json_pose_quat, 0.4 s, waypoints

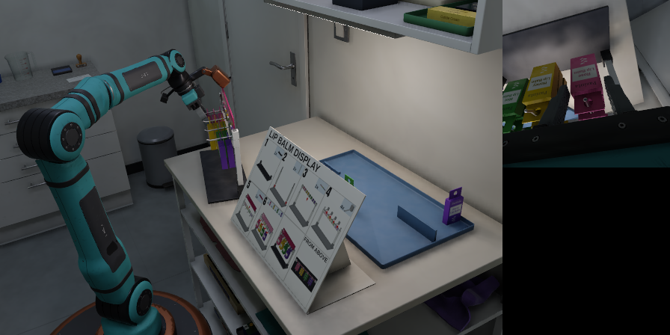R 533 228 169, 38 -18 -91, 42 91 0, 53. Base. Camera -151 -1142 809, 46 74 -49, 82 -56 -8
{"arm": {"position": [0.533, 0.228, 0.169], "rotation": [0.210, 0.209, 0.954, -0.046], "gripper": 0.053}, "base": [0.000, 0.000, 0.000]}

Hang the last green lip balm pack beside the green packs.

{"arm": {"position": [0.514, 0.240, 0.214], "rotation": [0.191, 0.198, 0.960, -0.044]}}
